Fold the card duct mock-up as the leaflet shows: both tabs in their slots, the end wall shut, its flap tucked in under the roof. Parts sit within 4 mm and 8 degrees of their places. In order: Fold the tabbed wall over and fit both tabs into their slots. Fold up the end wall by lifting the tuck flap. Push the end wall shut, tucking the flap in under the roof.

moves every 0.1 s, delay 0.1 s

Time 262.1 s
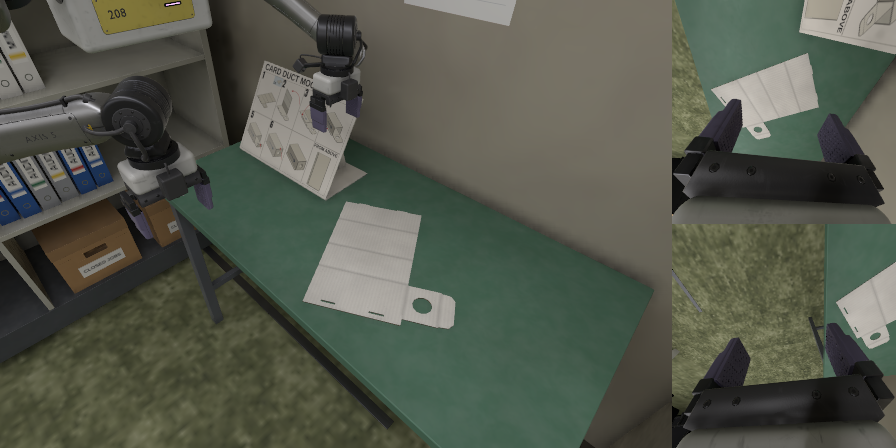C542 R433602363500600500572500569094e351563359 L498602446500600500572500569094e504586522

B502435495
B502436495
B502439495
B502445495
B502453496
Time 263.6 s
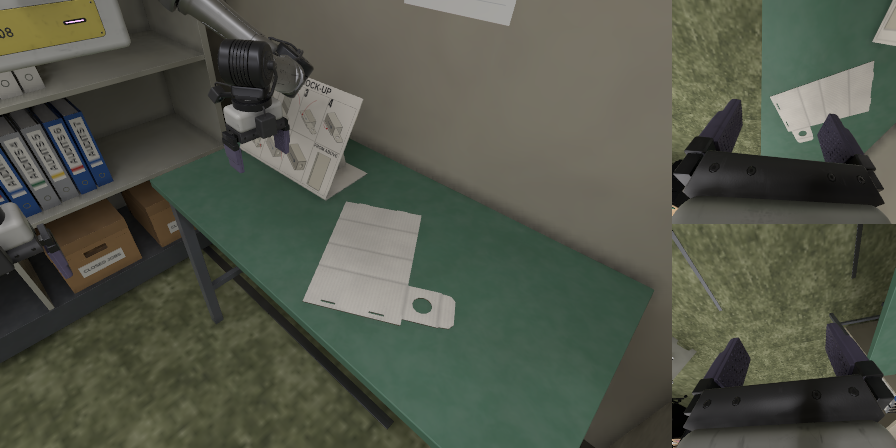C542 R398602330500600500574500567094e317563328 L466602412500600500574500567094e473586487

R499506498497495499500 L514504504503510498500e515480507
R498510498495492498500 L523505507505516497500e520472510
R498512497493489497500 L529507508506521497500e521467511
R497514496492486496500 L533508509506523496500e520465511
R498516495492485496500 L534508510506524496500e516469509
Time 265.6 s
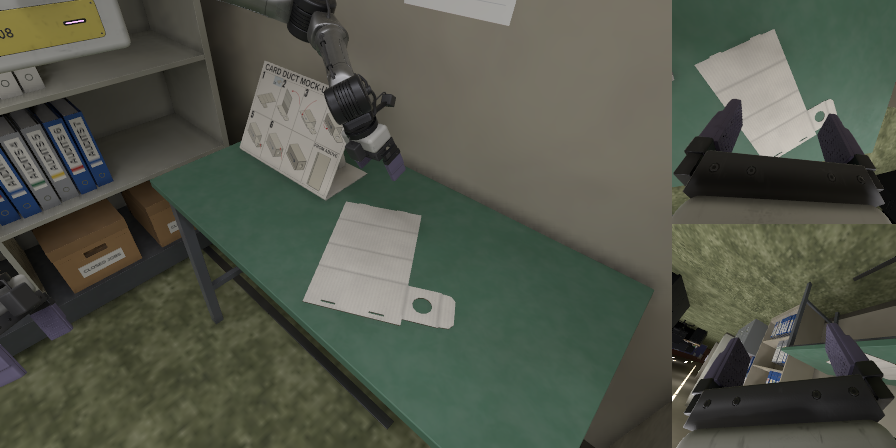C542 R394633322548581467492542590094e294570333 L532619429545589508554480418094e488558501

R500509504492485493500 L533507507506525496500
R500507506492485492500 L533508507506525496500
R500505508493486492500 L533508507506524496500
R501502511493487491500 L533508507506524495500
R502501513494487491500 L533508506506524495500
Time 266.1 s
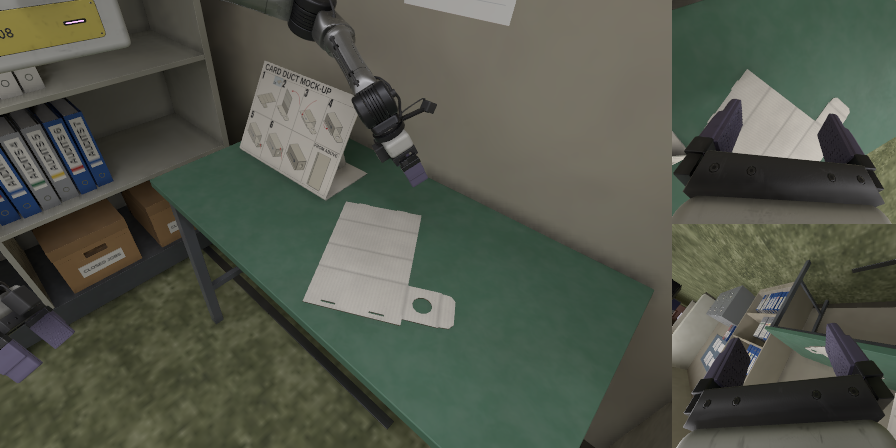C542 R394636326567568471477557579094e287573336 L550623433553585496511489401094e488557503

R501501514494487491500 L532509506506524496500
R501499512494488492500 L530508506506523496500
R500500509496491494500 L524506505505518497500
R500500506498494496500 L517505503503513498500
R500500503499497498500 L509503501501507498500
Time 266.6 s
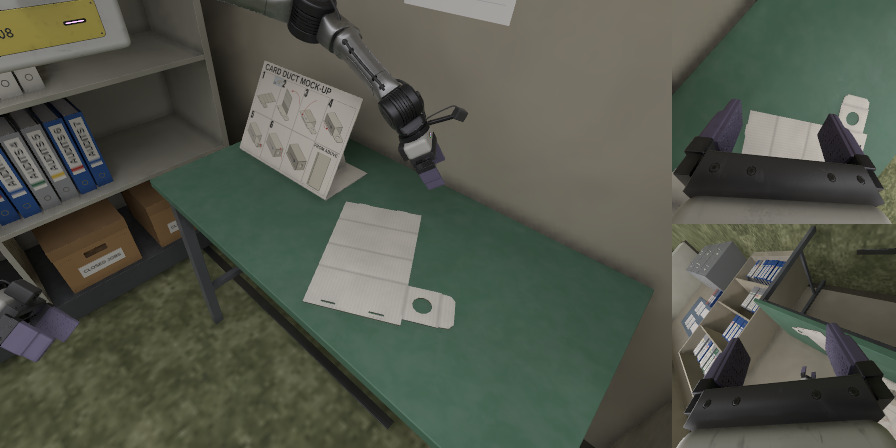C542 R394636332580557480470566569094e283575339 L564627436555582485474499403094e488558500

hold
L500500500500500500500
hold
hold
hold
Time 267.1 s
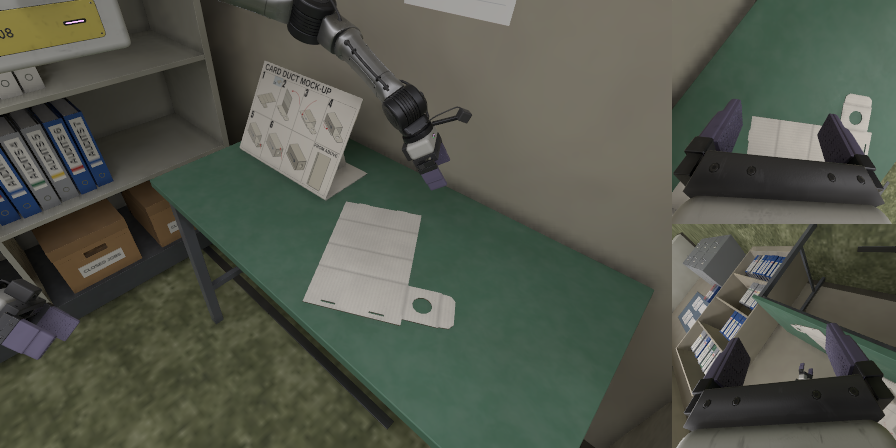C542 R394636332580556480470566568094e283575339 L565627437555582484473500404094e488558499

hold
R500501500 L500502500
R500506500e501504499 L500506500e500505499
R500513500e501511499 L499513500e500512500
R500519500e501518499 L499519500e500518500
R500524500e500523501 L500524500e500522499
R500527500e501525502 L500527500e499525498
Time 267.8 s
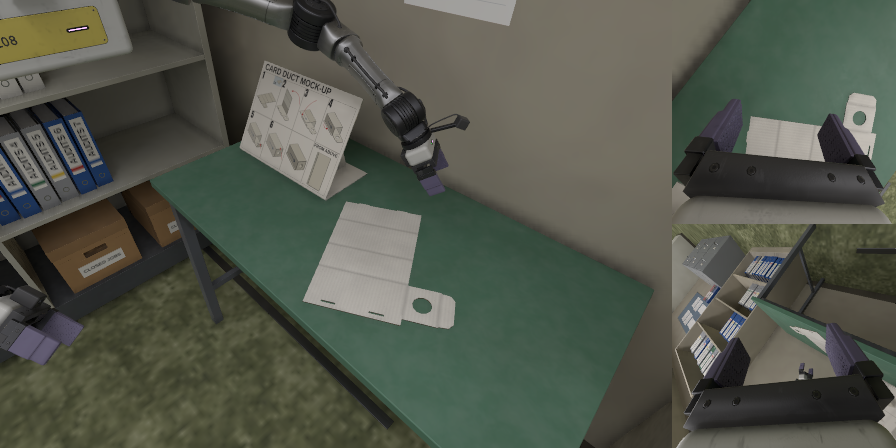C542 R394642332580556480470566569094e284582339 L565634437555582484473500404094e488565499

R500525501e500523501 L500524500e499523498
R500519500e500519500 L500519500e500519500
R500519500e499519500 L501518500e500519500
R500518499e499519500 L500519500e500519501
R499520500e499520500 L500520500e500520500
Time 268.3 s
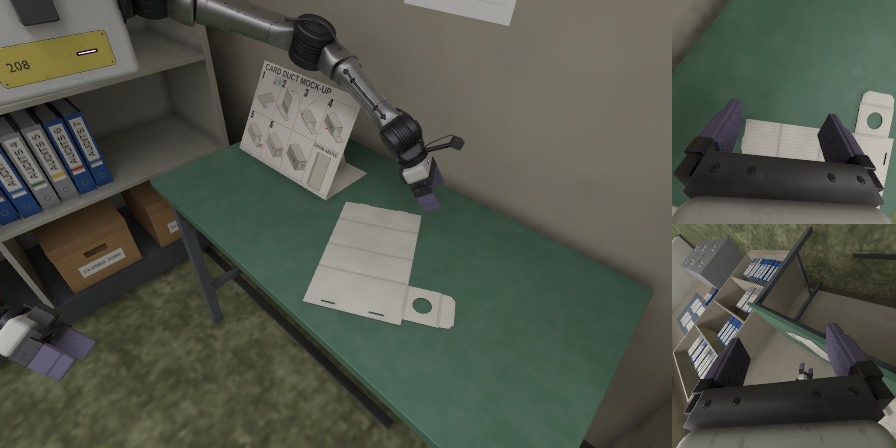C542 R395654332580556480470566568094e284594339 L565646436555582484473500404094e488577498

R499520500e500520500 L500520500e500520500
R500521500e500520500 L500520500e500520500
R500520500e500520499 L500520500e500520501
R500521500e500521499 L500521500e500521501
R500521500e500522500 L500522500e500522500
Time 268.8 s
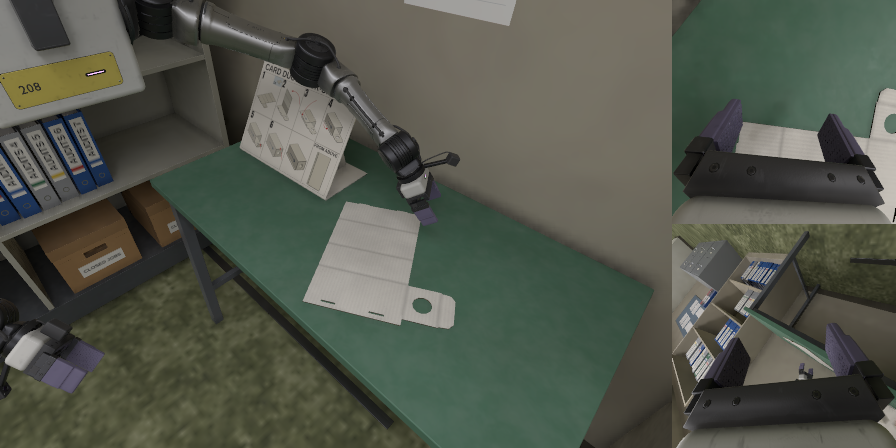C542 R394665332580556480470566568094e284605339 L565656436555582484473500404094e488588498

R500520500e500521500 L500521500e500521500
R500517500e499519499 L500517500e500519502
R500511500e499514498 L500511500e501515503
Re500506498
R501501500
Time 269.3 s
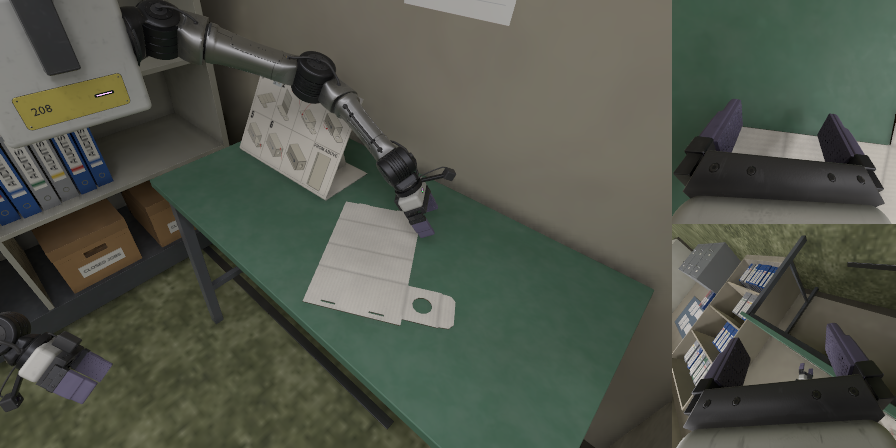C542 R394674332580556480470567568094e283613339 L565665437555582484473500404094e488596499

hold
hold
hold
hold
Le502493498
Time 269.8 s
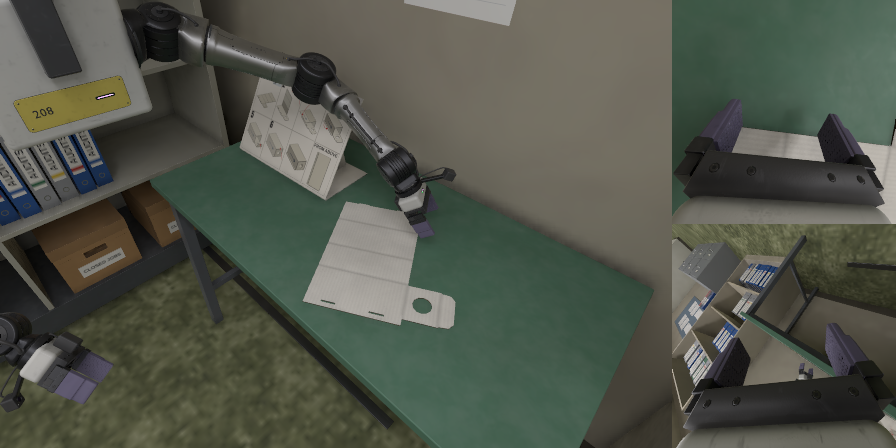C542 R395674332580556480470566568094e283613339 L565665436555582484473500404094e488596499

Le504487496
Le505484494
Le504485494
Le504486493
Le503485493
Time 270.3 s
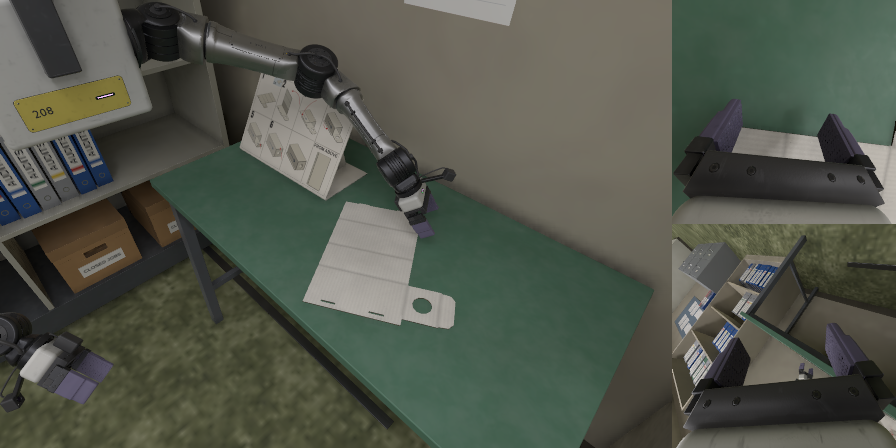C542 R395674332580556480470566568094e283613339 L565665437555582484473500404094e490589496

Le504485490
L500500500e503485490
Le502487491
Le502488490
Le502488488
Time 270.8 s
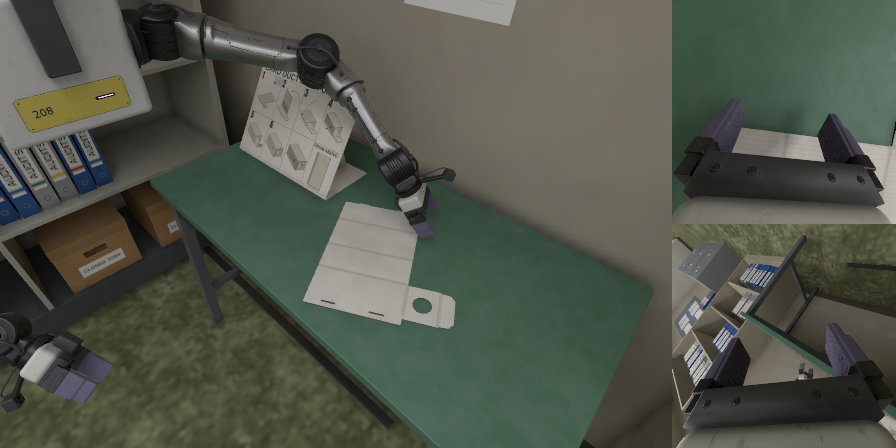C542 R395674332580556480470566568094e283613339 L565665436555582484473500404094e492581492

Le501486487
Le500485486
Le500486484
hold
Le500495492
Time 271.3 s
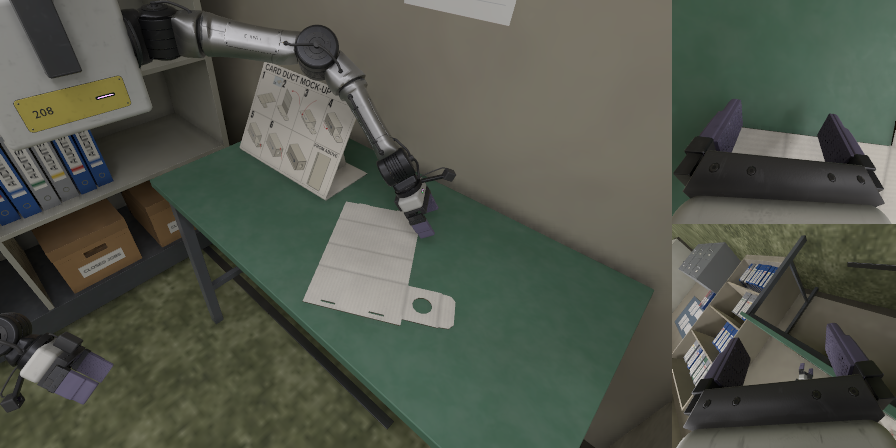C542 R395674332580556480470566568094e283613339 L565665436555582484473500404094e492575485

hold
hold
hold
R500500503499497498500 L500509501e499510502
R500500506497493495500 L499517502501500500500e498518502
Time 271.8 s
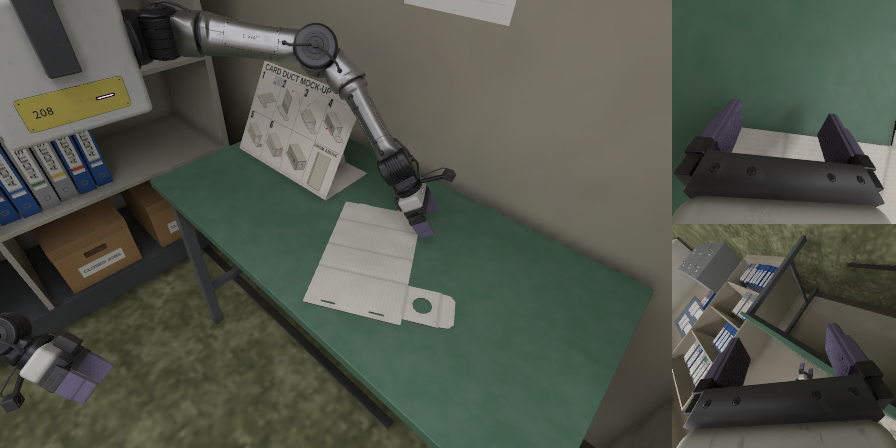C542 R395674332581556481470567568094e283613339 L565665436555582484473500404094e492575484

R500501510495490493500 L497519503e497517503
R501500514494487491500 L494513503e499510504
R501500515493486490500 L490507506500498500500e501503511
R501500515493486490500 L484502509500494500500e501498521
R500500516494485490500 L475502514500491500500e502499528
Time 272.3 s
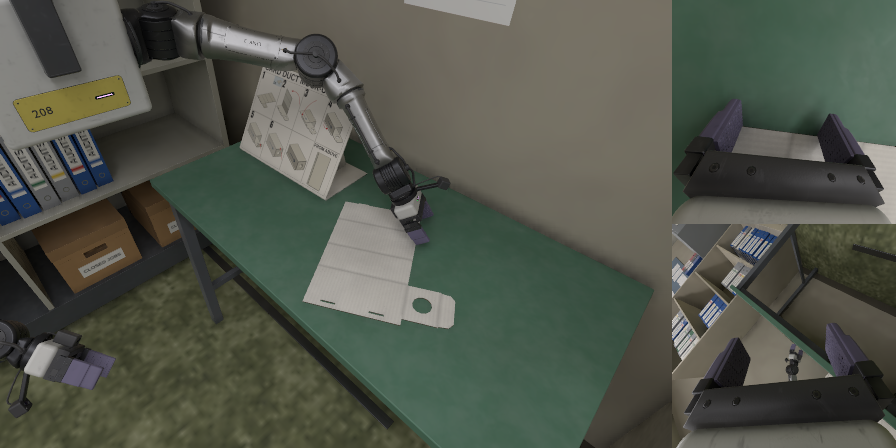C542 R395674338591542494468578554094e279620345 L562672438556582486475501403094e492580489

R499500516494485490500 L469502516500488500500e500502533
R499500515493486490500 L466501516500487500500e499507533
R500500515493486490500 L466501514500486500500e498505526
R500500515493485490500 L466501513500486500500
R500500515493485490500 L465501510500486501500
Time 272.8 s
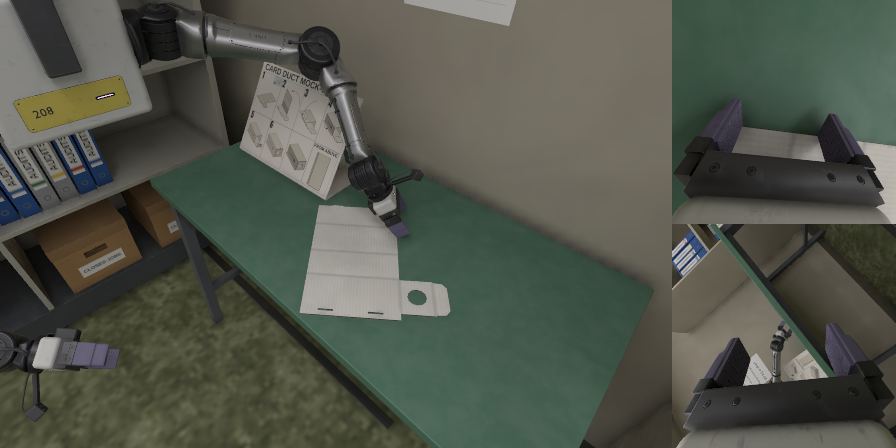C542 R395674347595525516471589535094e278627352 L546672446558581499498500400094e491581503

R499500515494486490500 L464502508500486501500
R499500516494486490500 L463502508501486501500
R499500515493485490500 L463501506501486500500
R499500515493485490500 L463501504500487500500
R498500515494485490500 L463501501500487501500
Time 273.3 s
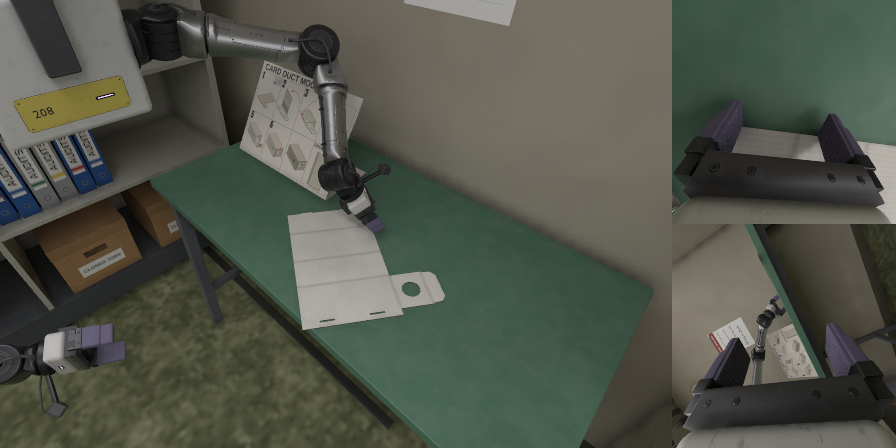C542 R395674355591511539481597517094e282632355 L527672450556581514523500403094e491582506

R498501516494485490500 L463501500500486501500
R498501515494486490500 L463502498501486500500
R499500514494486490500 L464502495501487500500e500506484
R498500511495489492500 L464501493500487501500e500505482
R499501508496492495500 L464500492500486501500e500505482
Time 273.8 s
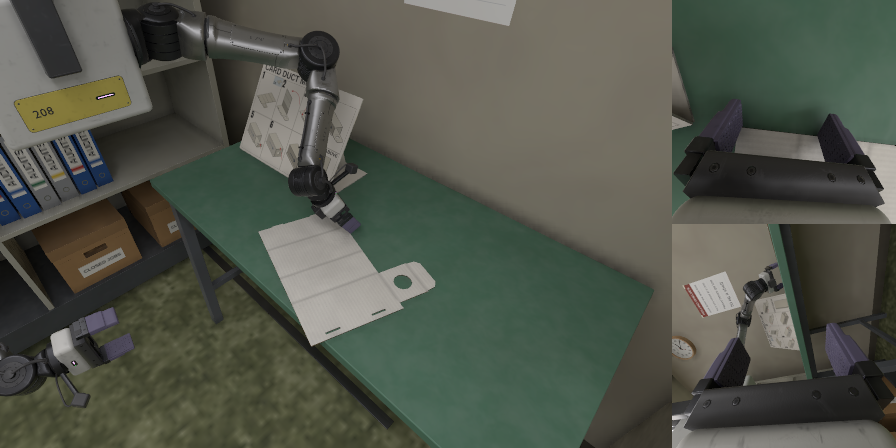C542 R394674363579501561497600503094e288635356 L507672449551582527546500411094e491585500

R499501505498495498500 L464501491500486500500
R499500502499498499500 L464502489500486500500
L466501487500486501500
L467501485500487501500
L472501487500489500500
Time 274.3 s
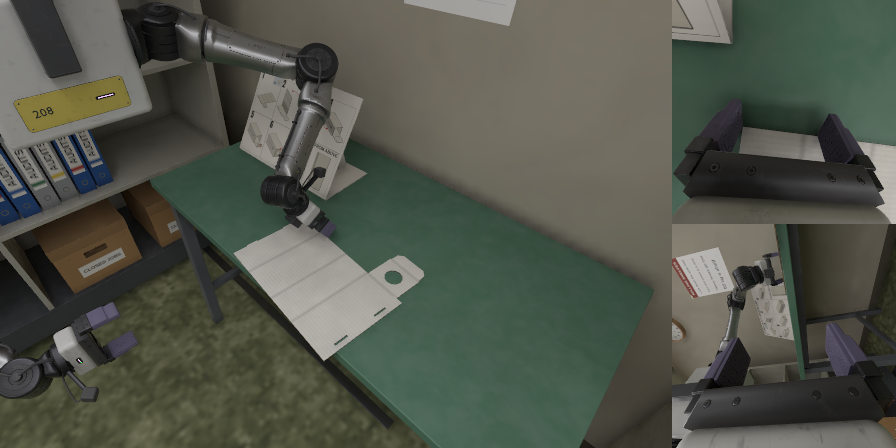C542 R393674364576500565500600500094e289636356 L489672443543582539567500426094e490590489

L479499489501491500500
L492492497500495501500
L503484503
L505479496498503504500
L500479481496507507500
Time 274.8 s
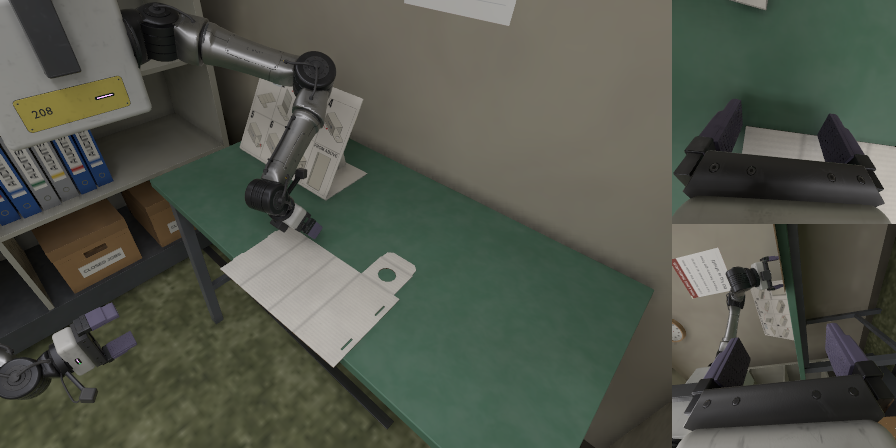C542 R393674364576500565500600500094e289636356 L483667440538582543575500433094e490589488

L493486465494510509500e501490487
L489494457493512511500e499494479
L488497455493512512500
L488497456493512512500
L488497456493512511500
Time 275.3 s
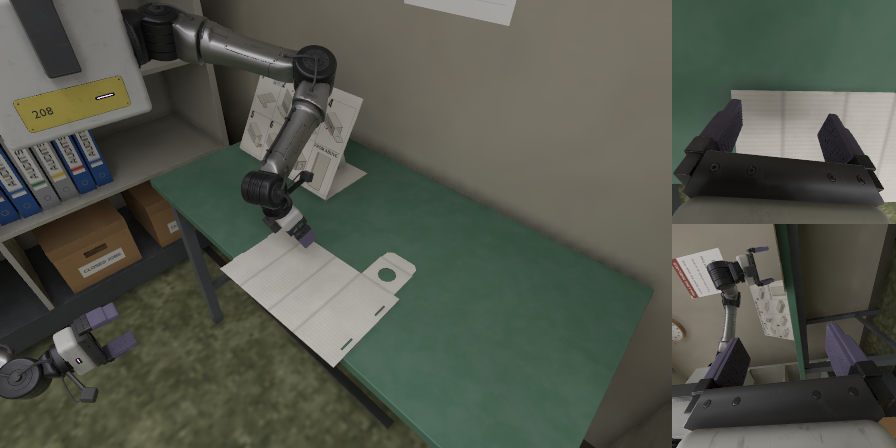C542 R393674364576500565500600500094e289636356 L479662420528592526560505420094e489587478

L488497456493512511500
L488497455492512512500
L488497456492512512500
L487497457492512511500
L487497459493511511500
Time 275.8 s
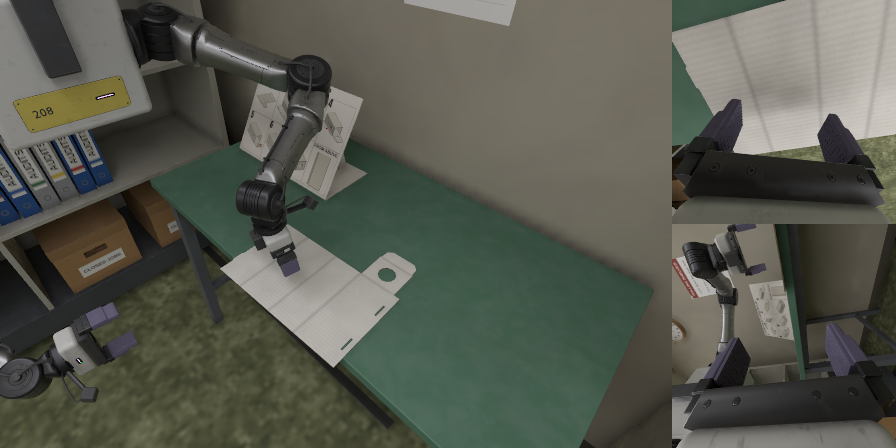C542 R393674364576500565500600500094e289636356 L472660397511599509539504408094e486589467

L490497466494509509500
L494498476496507506500e495499487
L497499488
L499499496499501501500
hold
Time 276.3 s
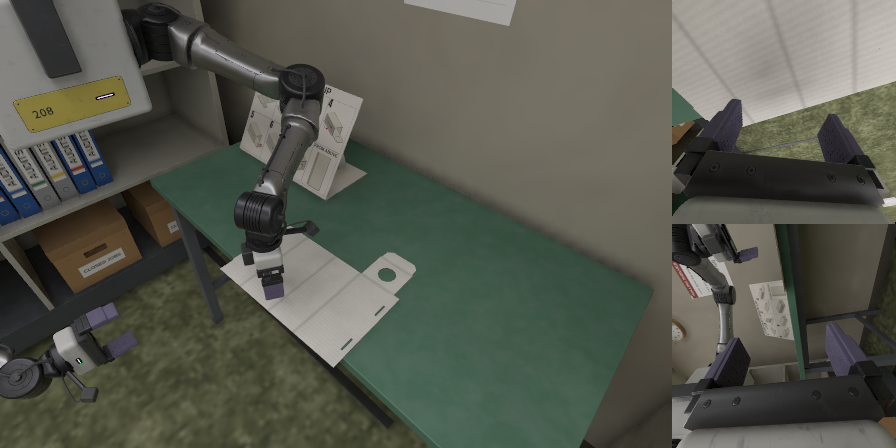C542 R393674364576500565500600500094e289636356 L469659384500600501527501404094e483589460

R500500500
hold
hold
B500500503
B500499513
B500497528
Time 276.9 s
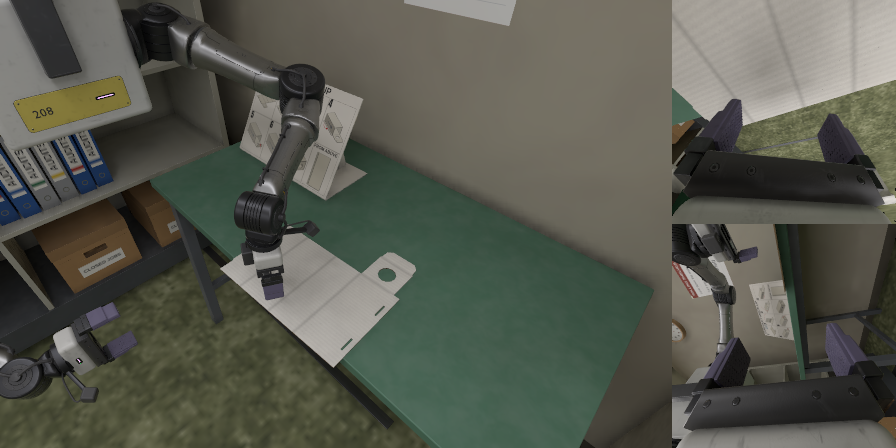C542 R394674364575500566500600500094e291636355 L469659384500600501528501404094e483589462

B501494543
B501493555
B499492564
B499491570
B499490574
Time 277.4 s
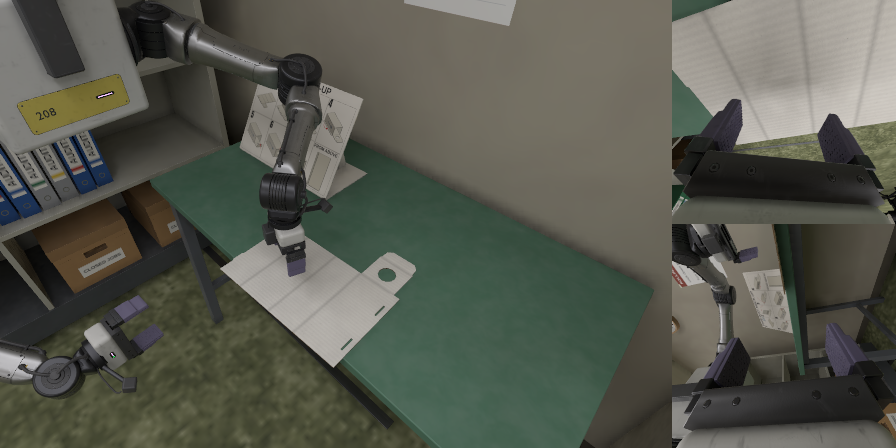C542 R409674372562500579500600500094e311636343 L479659406500600500545500411094e478589487

B498490575
B498491572
B498492565
B498493556
B498494544
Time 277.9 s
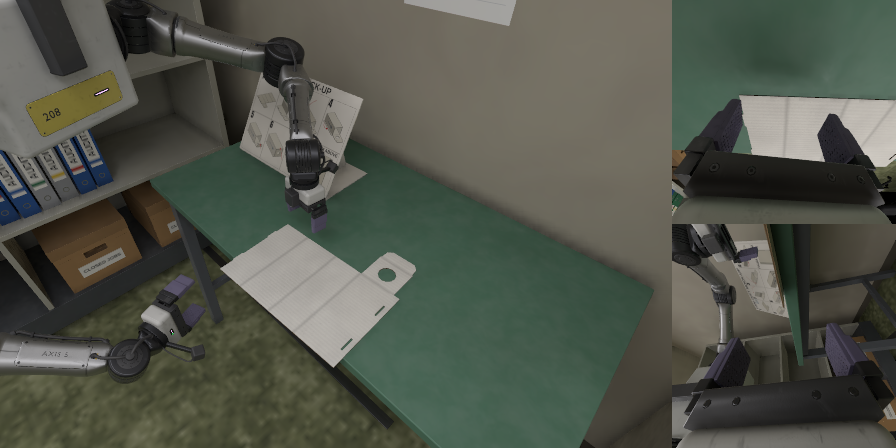C542 R426674388539500592500600500094e338636334 L485659438500600500567500426094e464589516

B498496530
B499499516
hold
hold
hold
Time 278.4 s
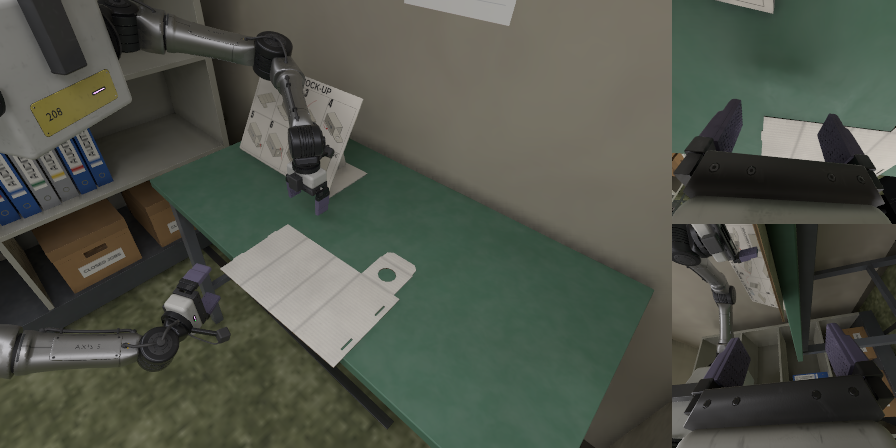C542 R430674394532500595500600500094e345636333 L485659449500600500572501431094e459589522

hold
hold
hold
hold
hold
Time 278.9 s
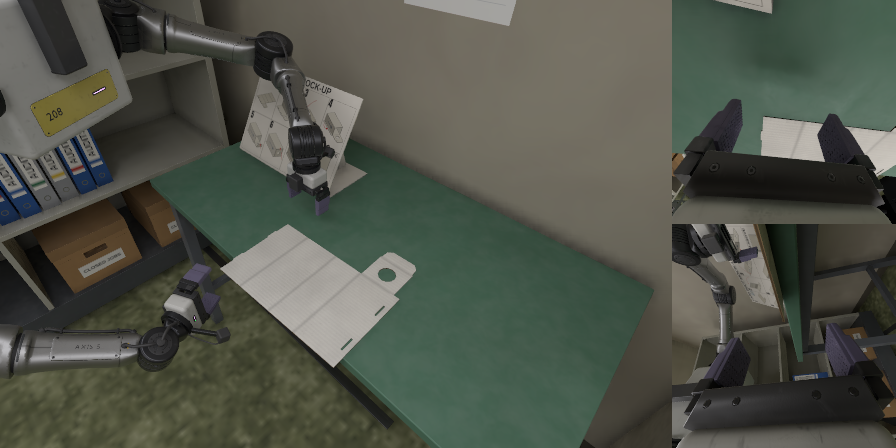C542 R430674393532500595500600500094e345636333 L485659448500600501572501431094e459589522

R511500504500501500460 L503508502500500500474
R521499508500502500460 L506516504
R527499514500501500460 L507520505
R526500517500501500460 L507518504
R522500517500501500460 L504512502499500500500
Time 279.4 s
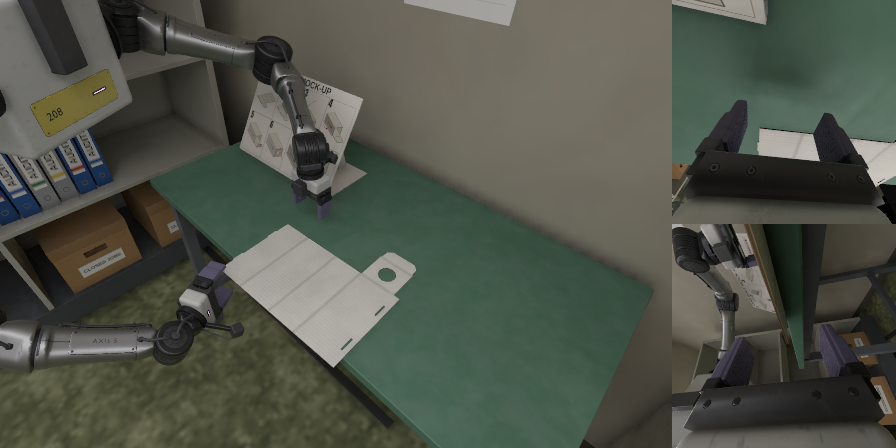C542 R440674399534500594500600500073e353638338 L488667450499600501572501431074e458593521

R516500515500501500460
R509500510500500500460
R503500504499500500460
R500500499499500500460
R499500499500500500463
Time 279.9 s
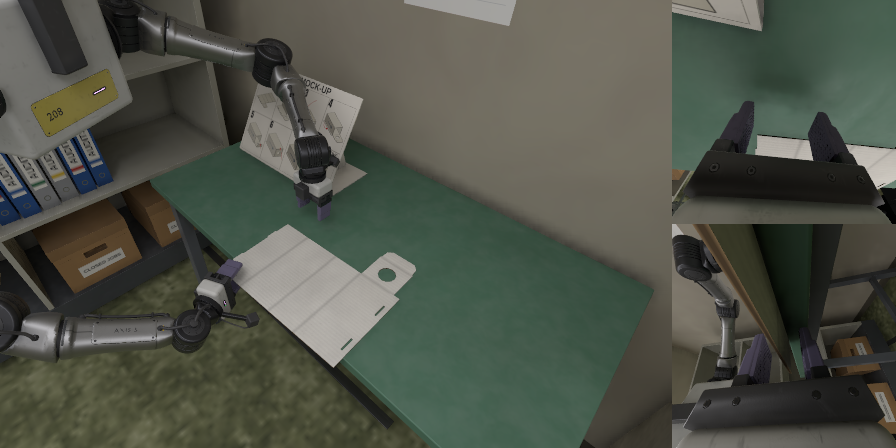C542 R444674403534500594500600500028e357639341 L488667450500600500572500431068e458594521

R500500500
hold
hold
hold
R492500507 L500501500
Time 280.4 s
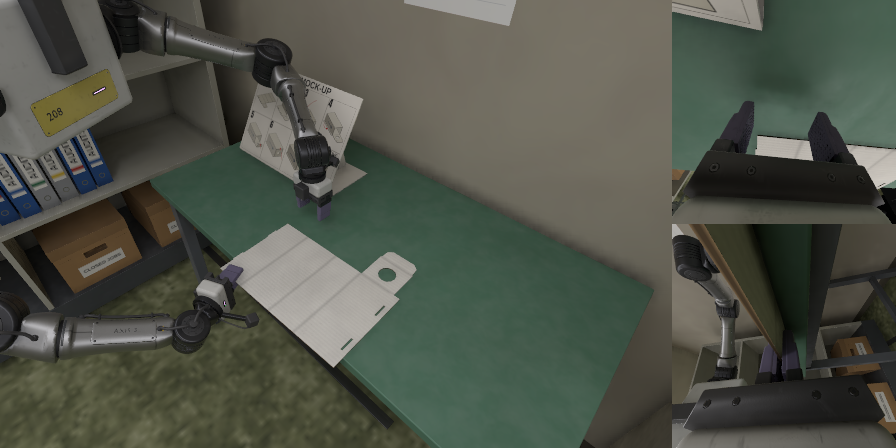C542 R444674403534500594500600500002e357639341 L488667450500600500572500431068e458594521

R483500517 L500502500
R472500529 L499503501
R465500536500501500500 L499503501
R462500539 L500503500
R461500540 L500503500500500499500
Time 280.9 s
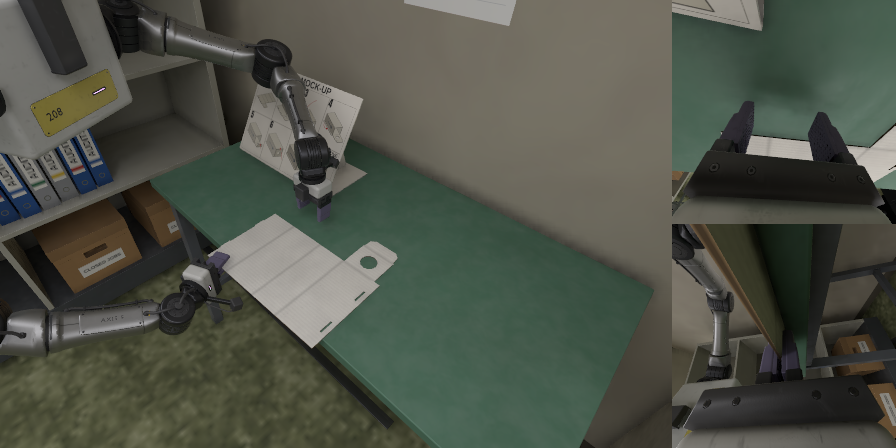C542 R430674418535500593500600500002e345642341 L488669450500600500572500431068e458595521

R462500540 L500503500
R462500540 L500503500
R461500540500501500500 L500503500
R461499539 L500502500
R461500539 L500502500
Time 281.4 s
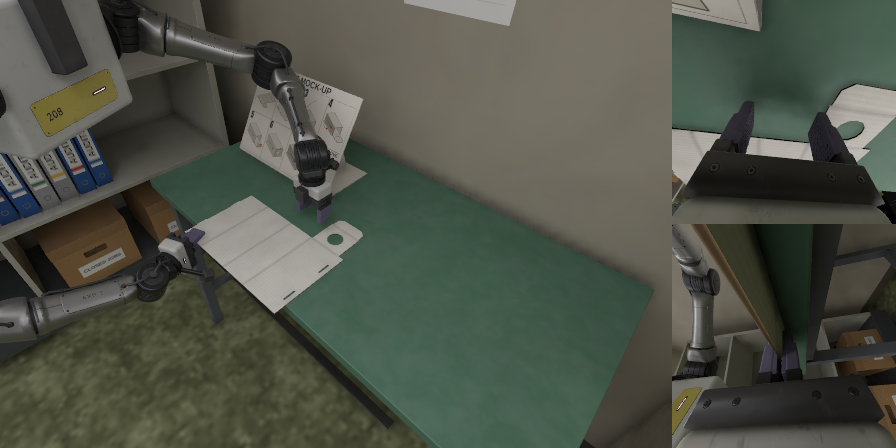C542 R409674439537500593500600499002e333646346 L488670450500600500572500431068e458595521

R464500538 L500502500
R471500531 L500504500
R479499522 L500506500
R488499511500500500500 L500507499
R496500503 L501507499
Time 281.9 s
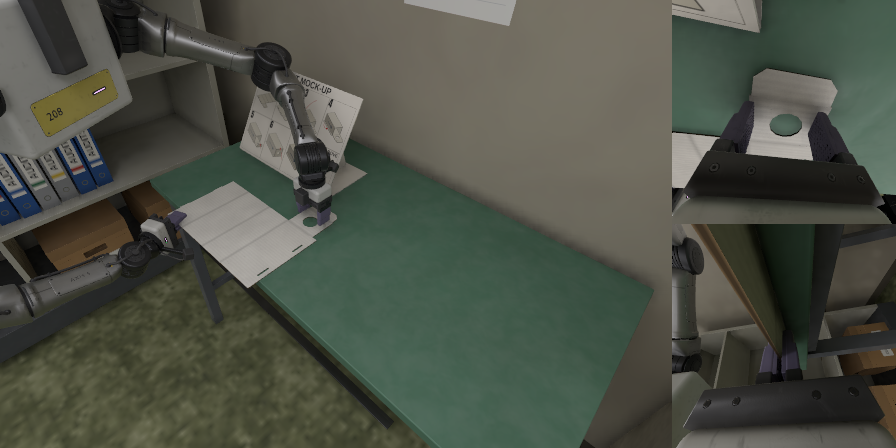C542 R395674453537500593500600500002e326649352 L488673450500600500572500431068e457597520

L501507500
L500506500
L500505501
hold
hold
R500492500504500504500
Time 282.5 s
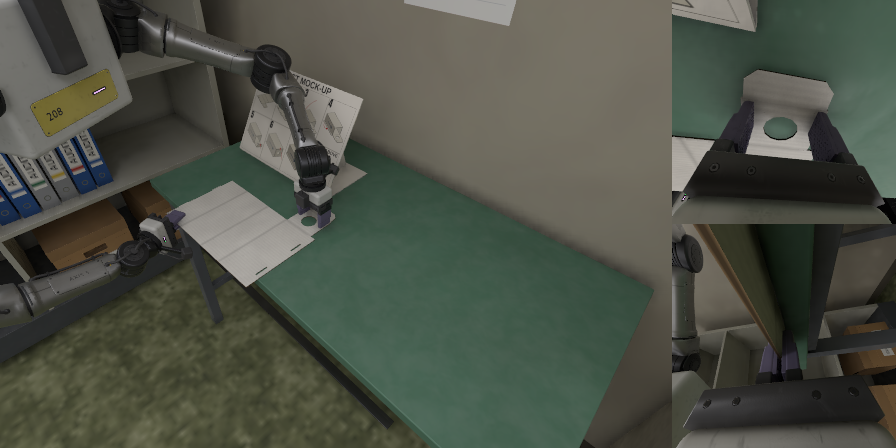C542 R395674453537500593500600500002e326649352 L488674450500600500572500431068e457598519

R501483499509500509500
R503471497514500514500
R505463495518500518500
R508458492520500520500
R511457490521500520500
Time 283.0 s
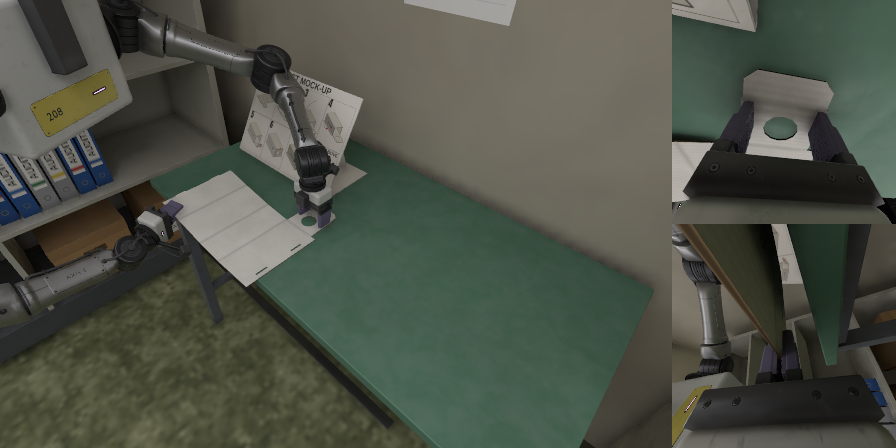C542 R396661452538489592477595521002e326648349 L488674450500600500572500431068e457598519

R514458487521501520500
R516459485521501520500
R519461482521501520500
R522462479521501520500
R524465476520501520500
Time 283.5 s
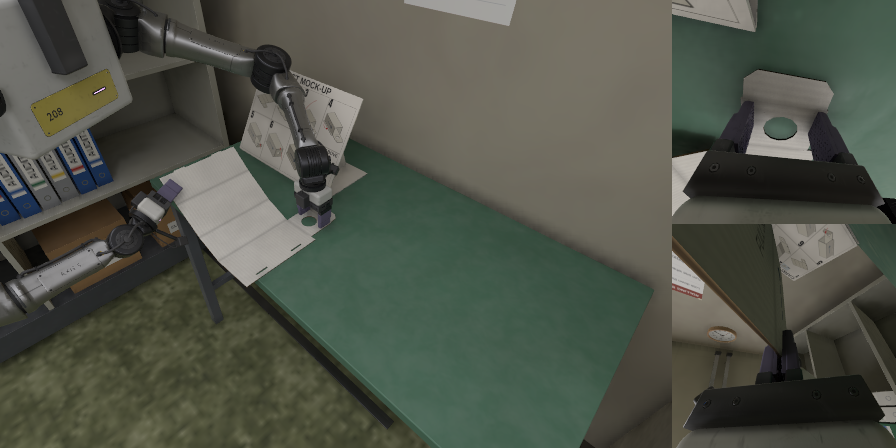C542 R404639444546472584445566551002e328645345 L488674450500600500573500431068e457598519

R527468474520501520500
R529473472521501521500
R530476471521501521500
R532481470520501521500
R533485469520501521500
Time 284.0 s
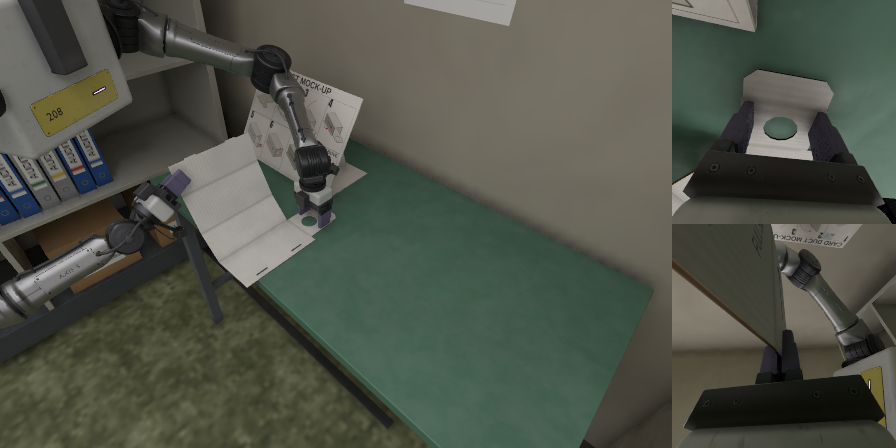C542 R419623430558463572429519567002e331644342 L488674450500600500573500431068e457598519

R534490468521501521500
R534494467521501521500 L499505501
R534499467521501521500
R533503468520501521500
R532508469520501521500
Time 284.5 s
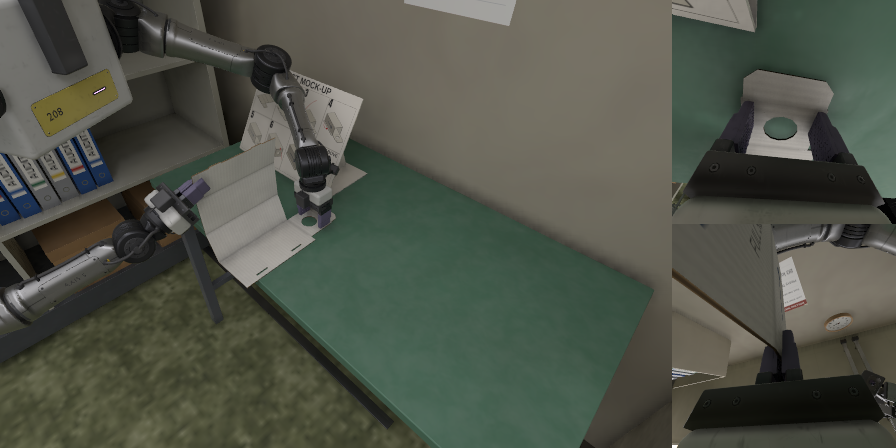C542 R437619413572464559431467565002e336642341 L488674450500600500573500431068e457598519

R530513470521501522500
R528517472521501522500
R525520475520501522500
R522523478520501522500
R519525480520501522500
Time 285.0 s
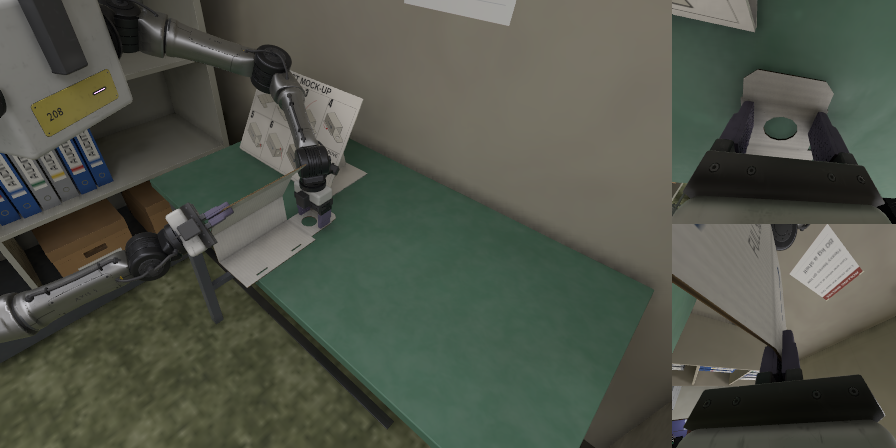C542 R452626398584475548453424544002e340642340 L488674450500600500573500431068e457598519

R515527483521501522500
R512528486521501522500
R509528489521501522500
R507528491520501522500
R505528494520501522500
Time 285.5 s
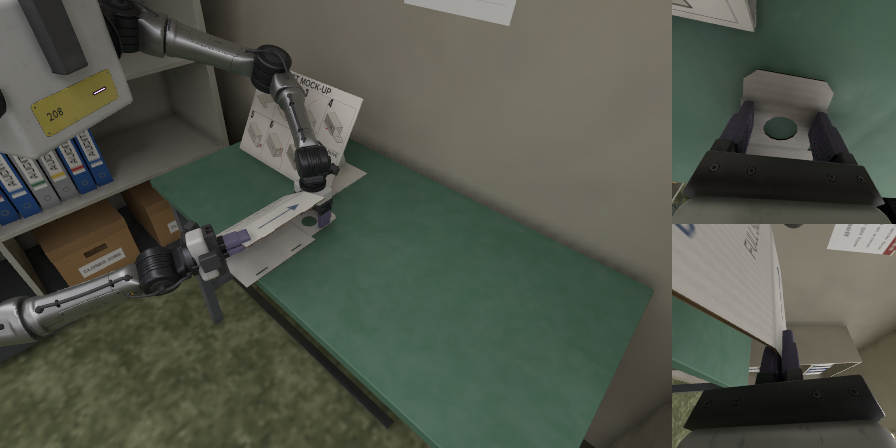C542 R460639391591493542487401512002e342644343 L488674450500600500572500431068e457598519

R503528496521501522500
R501526497521500522500
R500524499521500521500
R498522500520500521500
R497520502520500521500
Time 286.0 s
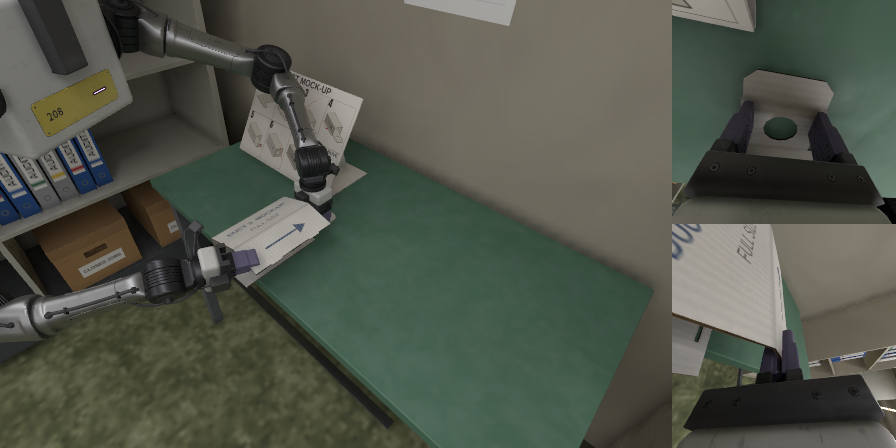C542 R462652389590513543525406475002e341649350 L489674450500600500572500431068e457598519

R496518503521500522500
R495516504521500522500
R494514505521500521500
R493511506520500521500
R492508506520500521500
